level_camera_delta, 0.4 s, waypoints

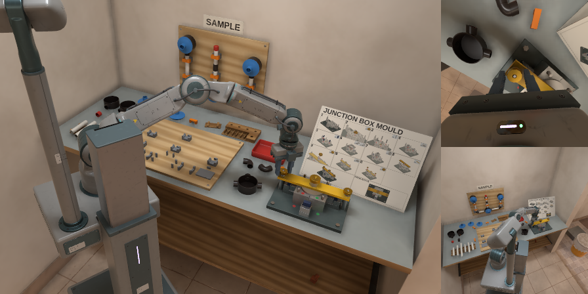R 276 912 1127, 0 100 -1, 95 0 31, 40. Base. Camera 1868, 2 58 81, 100 -4 0

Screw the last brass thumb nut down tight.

R501499501500487500460 B500500500
